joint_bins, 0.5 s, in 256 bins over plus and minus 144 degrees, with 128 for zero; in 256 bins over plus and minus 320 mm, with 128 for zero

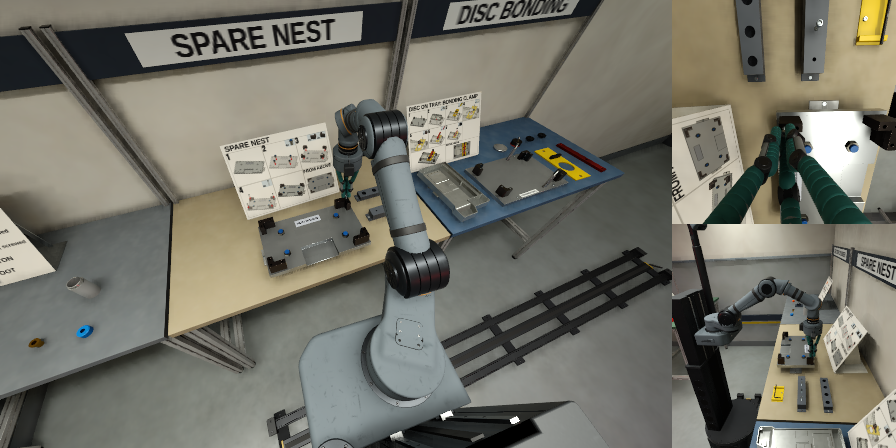R joints 30 -30 49 70 -20 72 -157, 654 -86 117, 0 0 -100, -69 -72 0, 8. Torso joints 817. Base. Head -17 52. Camera 12 147 785, 59 -18 -78, -29 -96 0

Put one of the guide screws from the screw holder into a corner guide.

130 126 129 128 128 126 141 0 128 128 128 128 128 128
